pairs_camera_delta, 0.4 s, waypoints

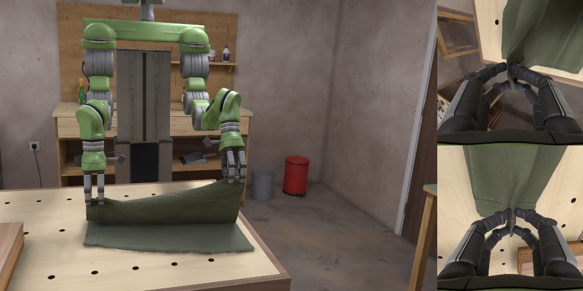R -370 162 1171, -2 99 14, 27 14 -95, 1, tips 18 -3 147, 18 14 147, -18 11 147, -18 -6 146. L 49 107 1196, 8 98 -20, -26 22 94, 1, tips 18 5 145, 18 -12 146, -18 -5 146, -18 11 144. Base. Camera 1478, 5 -97 -25

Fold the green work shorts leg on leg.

R: position x=-5 y=-20 z=+14 rotation rx=-1.5 ry=+0.1 rz=-0.5 grip=-1 thumb thumb_x=+0 thumb_y=+34 thumb_z=-26 index index_x=+0 index_y=-48 index_z=-36 middle middle_x=+0 middle_y=-48 middle_z=-38 ring ring_x=+0 ring_y=+44 ring_z=-37 | L: position x=-8 y=-42 z=+23 rotation rx=-0.5 ry=+0.1 rz=-0.2 grip=-1 thumb thumb_x=+0 thumb_y=-30 thumb_z=-21 index index_x=+0 index_y=+45 index_z=-35 middle middle_x=+0 middle_y=+43 middle_z=-36 ring ring_x=+0 ring_y=-41 ring_z=-30 | base forward=+0 left=+0 turn_left=+0.0
